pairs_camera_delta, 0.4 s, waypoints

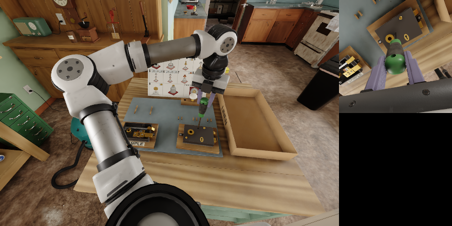R 138 -43 513, 0 68 73, 89 33 -31, 31. Base. Camera 615, 0 -69 -73

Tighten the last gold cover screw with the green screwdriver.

position x=+21 y=-9 z=+6 rotation rx=-0.2 ry=-30.6 rz=-32.8 grip=-9 | base forward=+0 left=+0 turn_left=+0.0
